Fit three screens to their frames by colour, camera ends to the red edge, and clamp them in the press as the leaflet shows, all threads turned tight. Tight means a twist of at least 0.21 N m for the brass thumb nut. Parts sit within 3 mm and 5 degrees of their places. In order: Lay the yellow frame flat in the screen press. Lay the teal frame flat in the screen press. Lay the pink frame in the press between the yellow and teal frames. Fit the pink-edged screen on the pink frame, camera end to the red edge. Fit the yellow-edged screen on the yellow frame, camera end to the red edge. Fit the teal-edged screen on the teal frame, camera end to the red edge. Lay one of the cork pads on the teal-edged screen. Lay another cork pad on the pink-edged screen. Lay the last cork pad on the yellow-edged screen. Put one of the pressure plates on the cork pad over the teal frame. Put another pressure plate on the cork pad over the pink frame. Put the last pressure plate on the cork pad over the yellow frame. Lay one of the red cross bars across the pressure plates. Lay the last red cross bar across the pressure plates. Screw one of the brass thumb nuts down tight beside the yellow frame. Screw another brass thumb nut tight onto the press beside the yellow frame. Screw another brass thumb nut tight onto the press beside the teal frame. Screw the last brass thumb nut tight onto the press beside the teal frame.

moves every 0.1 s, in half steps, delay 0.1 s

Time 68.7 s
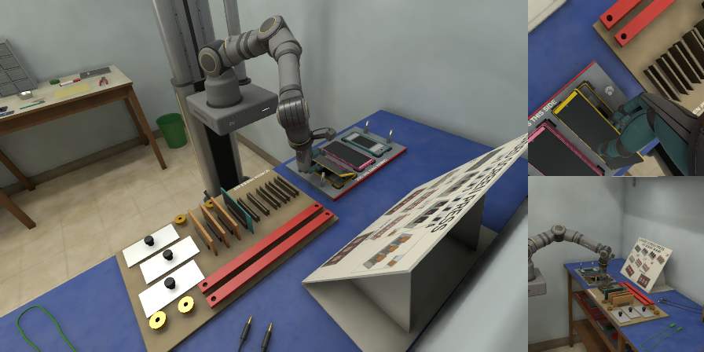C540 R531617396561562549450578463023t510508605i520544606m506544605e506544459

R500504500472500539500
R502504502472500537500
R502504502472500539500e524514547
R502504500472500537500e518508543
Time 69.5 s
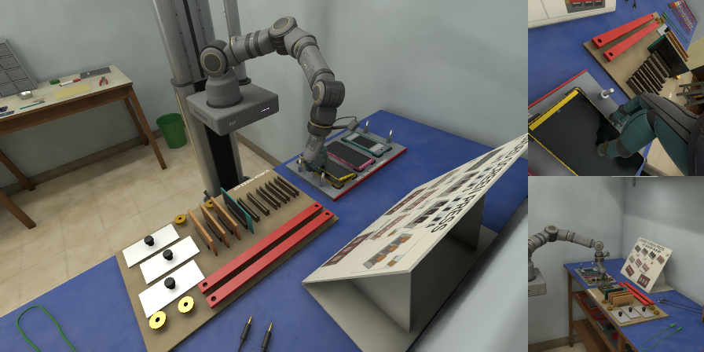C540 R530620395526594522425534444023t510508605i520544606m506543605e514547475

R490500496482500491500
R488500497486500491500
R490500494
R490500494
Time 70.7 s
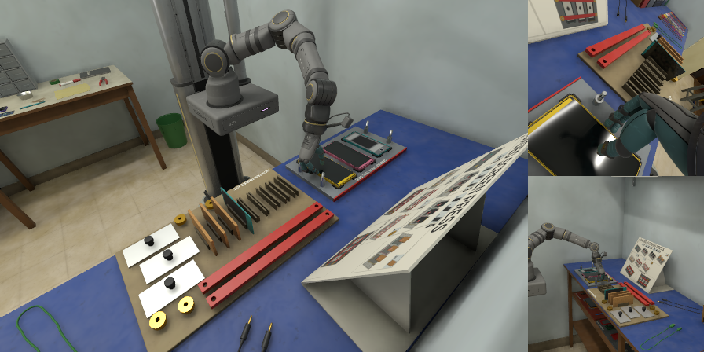C540 R528620394531594513426532441023t510508605i520544606m506543605e514544479

R492448492t503519499
R483416487498500502500t503511499i499505499m499505499
R471404481496502506500t501504500i500503500m500503500
R446416466493502514500t500504500
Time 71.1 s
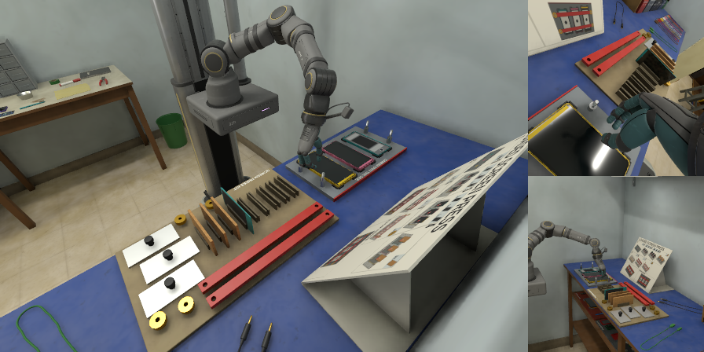C540 R526609392530595511426530440015t513522604i520550605m505550605e512539479

R424442451487502525500t500505499i500499500m500499500
R405470438483502533500t501509498i499497499m500497499
R399482434480502537500t501511497i499495499m499495498
R397486433480502537500i499496499
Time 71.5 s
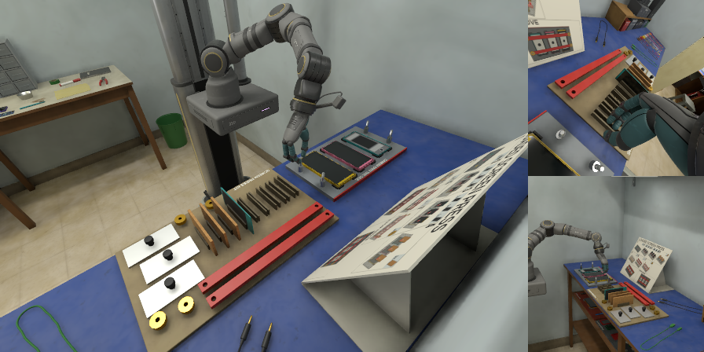C540 R510601383513599502421512439005t513530603i519548604m505548604e512540476

R397486434480502537500e501526470
R397488433480502537500t499493502i501505501m501505502e496520464
R397492434480502537500t499492503e492514460
R401502432483500531500e488516454
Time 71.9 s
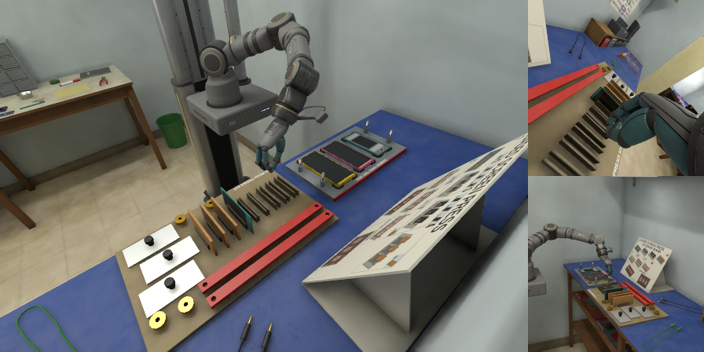C540 R492599371491599491421487440007t513530603i520550605m505550605e512544471

R405512434487500525500e484516449
R419520442491500514500e482516449
R436524455494500508500
R457522470
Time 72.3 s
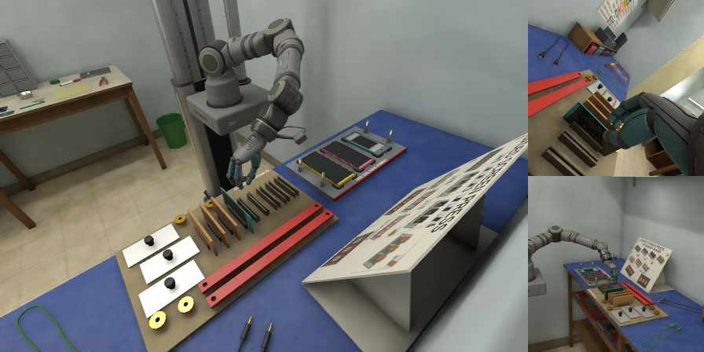C540 R477602360480597485423475442012t513527604i520552605m506552605e509547462

R473516479
R483508487
R490504492
hold
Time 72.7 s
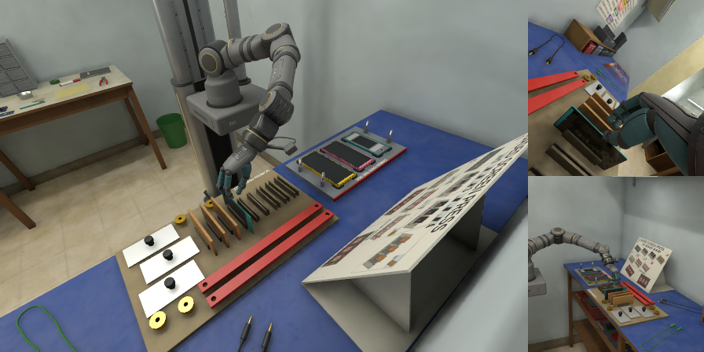C540 R473604357480597484423474442012t513527604i520552605m506552605e507548459

hold
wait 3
R500518500
R500534500
R500546500e500518490
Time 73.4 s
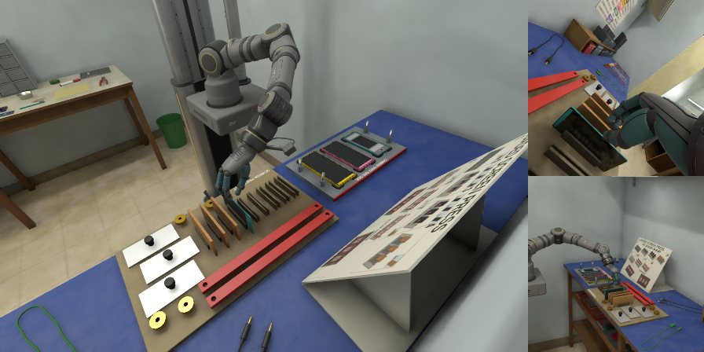C540 R473605357480597484423474442012t513527604i520552605m506552605e507550458

R498542500e498510490
R498528500e496500492
R498514500
hold
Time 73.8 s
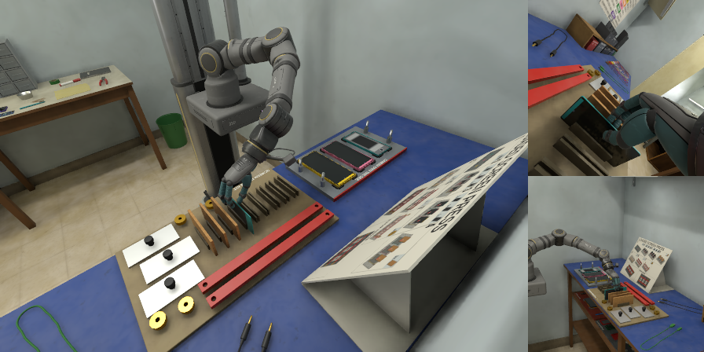C540 R473612357480597484423474442012t513527604i520552605m506552605e507551457

hold
hold
Rt500505500i500496500m500495500
hold
Rt500505500i500496500m500495500
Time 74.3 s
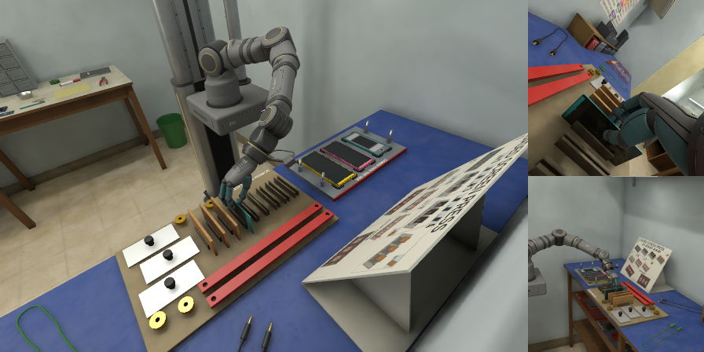C540 R473612357480597484423474442007t513530605i520549605m506548605e507551457

Rt500505500i500495500m500495500
Rt500505500m500495500
Rt500505500i500495500
Rt500503499i499499500m499498499
